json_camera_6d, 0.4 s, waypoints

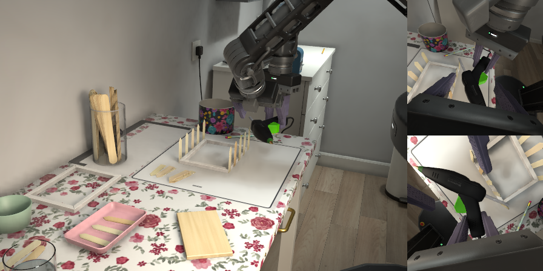R 202 -38 1223, -3 93 36, -71 -27 65, 32. L 155 -52 1143, 28 43 86, 91 17 -38, 97. Camera 511, 3 -93 -36
{"right": {"position": [0.202, -0.038, 1.223], "rotation": [-0.704, 0.234, -0.670, -0.709, -0.268, 0.652], "gripper": 0.032}, "left": {"position": [0.155, -0.052, 1.143], "rotation": [0.315, -0.884, 0.346, 0.908, 0.174, -0.382], "gripper": 0.097}}

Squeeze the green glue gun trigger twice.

{"right": {"position": [0.202, -0.038, 1.223], "rotation": [-0.705, 0.233, -0.670, -0.709, -0.267, 0.653], "gripper": 0.000}, "left": {"position": [0.155, -0.052, 1.143], "rotation": [0.314, -0.884, 0.347, 0.908, 0.173, -0.381], "gripper": 0.097}}
